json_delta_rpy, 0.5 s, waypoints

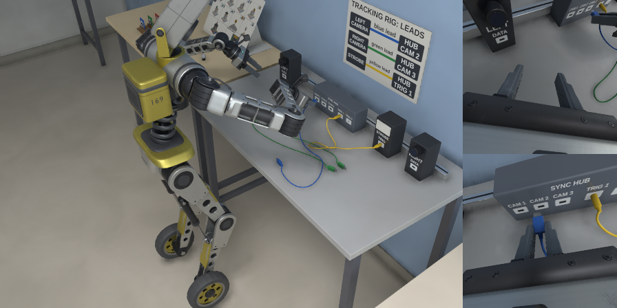R 568 -131 78, 78 4 -62, 4 -100 -1, 17. L 485 141 129, 57 -48 -67, -64 -77 0, 54. Base. Camera -528 -1461 1226, 36 68 -64, 86 -51 -6

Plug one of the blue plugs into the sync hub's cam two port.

{"right": {"position": {"x": 18.5, "y": -4.8, "z": -30.3}, "rotation": {"roll": -0.7, "pitch": -0.3, "yaw": -1.9}, "grip": 0.07}, "left": {"position": {"x": -0.2, "y": 0.0, "z": 0.1}, "rotation": {"roll": 0.0, "pitch": -0.1, "yaw": -0.1}}, "base": {"forward": 0.2, "left": 0.0, "turn_left": 0.0}}
